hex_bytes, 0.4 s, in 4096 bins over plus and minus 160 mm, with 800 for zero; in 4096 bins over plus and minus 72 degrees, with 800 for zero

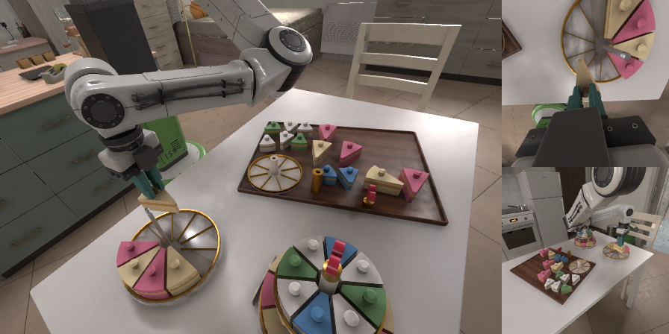R -247 342 343, 0 100 0, -48 0 -88, 16. Base. Camera 484, -7 66 75, 99 10 0

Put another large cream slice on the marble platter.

78BAD388D8037FB755E02800800800
